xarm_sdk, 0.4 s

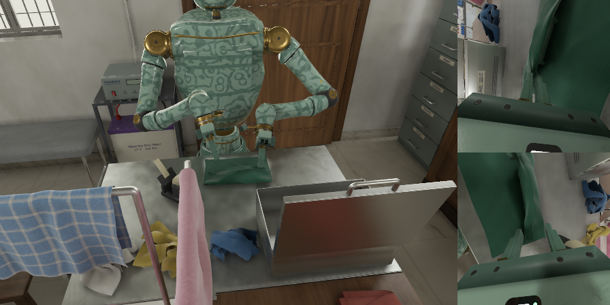R 455 -20 76, 53 26 -81, 83 5 56, 45. L 466 144 33, 76 -16 -62, -64 -3 -77, 6. Base. Camera 1381 25 769, -81 0 -59, 3 100 -3
right.set_servo_cartesian([455.2, -20.2, 76.4, 145.6, -10.8, 100.5])
right.set_gripper_position(349)
left.set_servo_cartesian([466.4, 143.9, 33.5, -128.9, -7.3, -96.2])
left.set_gripper_position(49)
base.move(0.0, 0.0, 0.0)

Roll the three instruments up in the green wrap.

right.set_servo_cartesian([458.3, -20.6, 89.8, 153.8, -12.4, 99.3])
left.set_servo_cartesian([466.2, 143.8, 33.6, -129.0, -7.3, -96.2])
